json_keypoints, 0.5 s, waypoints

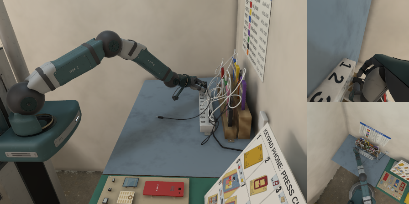R 675 516 50, 86 2 -50, 0 100 4, 9, tips 16 30 106, 19 63 109, 6 45 63. Base. Camera 611 -655 606, -17 87 -46, 99 13 -11
{"arm": {"points": [571.5, 513.3, 110.5, 675.1, 501.2, 49.5, 675.1, 530.0, 50.6], "thumb": [16.1, 29.9, 105.6], "index": [18.5, 62.7, 108.9], "middle": [6.2, 44.8, 62.6]}, "base": [0.0, 0.0, 0.000]}

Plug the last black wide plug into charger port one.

{"arm": {"points": [574.0, 513.0, 129.6, 677.6, 499.7, 68.5, 677.6, 530.6, 69.6], "thumb": [15.6, 27.4, 106.8], "index": [18.4, 62.3, 108.9], "middle": [6.2, 44.8, 62.5]}}
